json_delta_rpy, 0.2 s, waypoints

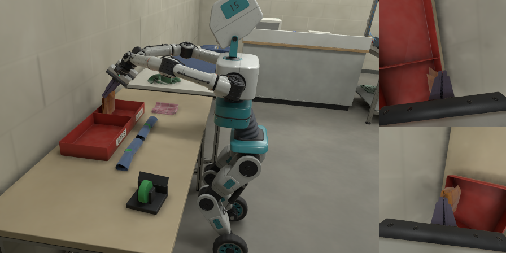R 745 -42 162, 57 13 -81, -82 -1 -58, 2. L 744 78 162, 57 7 -82, 82 0 57, 2. Base. Camera 41 1673 770, 13 -90 -42, -99 -16 5

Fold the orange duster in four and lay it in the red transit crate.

{"right": {"position": {"x": -0.1, "y": 0.1, "z": 0.5}, "rotation": {"roll": 0.0, "pitch": -0.1, "yaw": 0.0}, "grip": 0.00}, "left": {"position": {"x": -0.2, "y": 0.0, "z": 0.6}, "rotation": {"roll": 0.0, "pitch": -0.1, "yaw": 0.0}, "grip": 0.00}, "base": {"forward": -0.5, "left": 0.0, "turn_left": 0.0}}
